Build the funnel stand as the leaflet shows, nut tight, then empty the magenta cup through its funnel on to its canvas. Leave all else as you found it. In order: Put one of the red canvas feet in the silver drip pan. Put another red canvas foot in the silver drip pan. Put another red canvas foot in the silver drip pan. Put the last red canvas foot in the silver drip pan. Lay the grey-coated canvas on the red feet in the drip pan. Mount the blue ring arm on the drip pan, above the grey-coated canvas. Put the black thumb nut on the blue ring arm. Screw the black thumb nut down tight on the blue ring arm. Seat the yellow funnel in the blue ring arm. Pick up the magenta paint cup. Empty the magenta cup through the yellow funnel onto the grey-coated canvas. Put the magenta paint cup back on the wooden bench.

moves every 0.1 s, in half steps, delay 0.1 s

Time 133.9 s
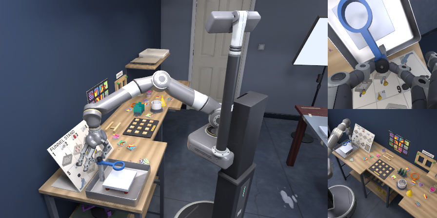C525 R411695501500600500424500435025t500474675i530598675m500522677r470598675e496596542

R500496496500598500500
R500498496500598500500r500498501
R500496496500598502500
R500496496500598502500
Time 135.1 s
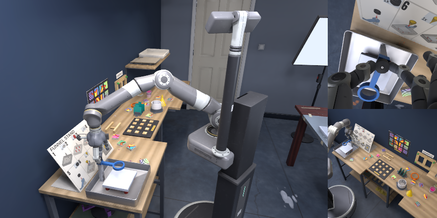C525 R411695501500600500502500600024t500475675i530594676m500522677r470595677e498590531

R500496500500578500500
R502496500500556500500
R500496500500528500500
hold
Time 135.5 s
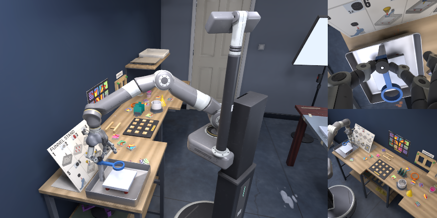C525 R411695501500600500556500583023t500476675i530594676m500522677r470595677e499590528

hold
R502496500500536500500
R502496500500564500500
R500496500500548502500
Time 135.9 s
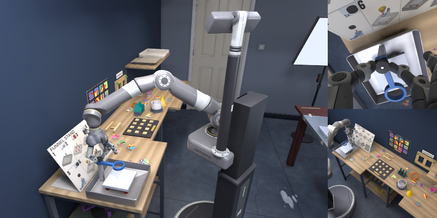C525 R411695501500600500566500575023t500476675i530594676m500522677r470595677e499590527

hold
R502498500500506500500
hold
hold
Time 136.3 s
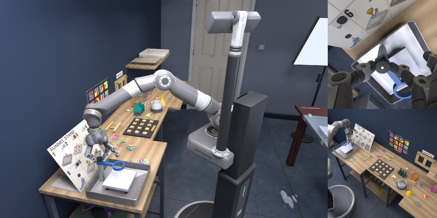C525 R411695501500600500579500561023t500476675i530594676m500522677r470595677e500589526

hold
R502496500
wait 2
R502496498500528500500
R502496498500546500500
R502496500500534500500
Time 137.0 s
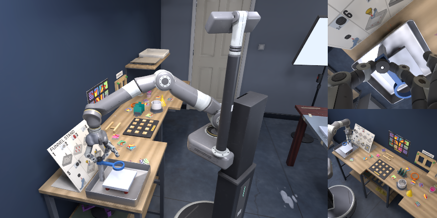C525 R411695501500600500583500556024t500476675i530594676m500522677r470595677e500589525

hold
hold
R502496500498518500500
R502496500498530500500
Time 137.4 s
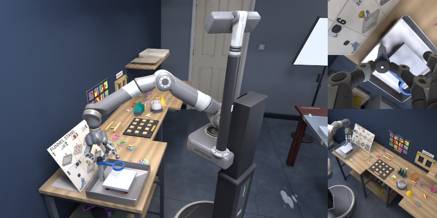C525 R411695501500600501589500545024t500475675i530594676m500522677r470595677e500589524

R502496500500524502500
hold
R502496500500506500500
hold
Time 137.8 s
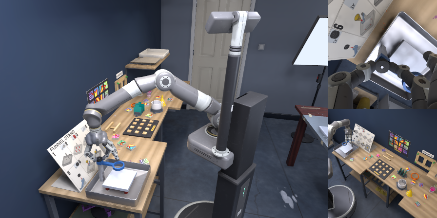C525 R411695501500600500594500534024t500475675i530594676m500522677r470595677e500588523

hold
R502496500500520500500
R502496500500532500500
R502496500500524500500
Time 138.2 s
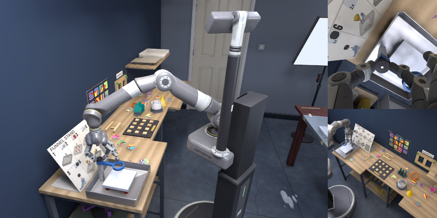C525 R411695501500600500595500530024t500475675i530594676m500522677r470595677e500589523

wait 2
Rt500519493m500472488
Rt500506498m500490497
Rt500499500m500501500
Rt500498500m500502500
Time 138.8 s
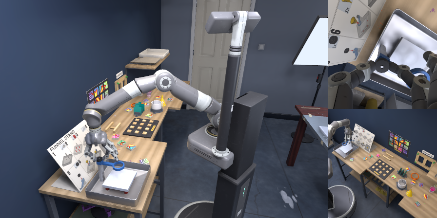C525 R411695501500600500597500523025t500474676i530594676m500523678r470595677e500588522

Rt500497500m500503500
Rt500497500m500503500
Rt500493500i500514493m500507500r500515492
Ri500520489m500506500r500517491
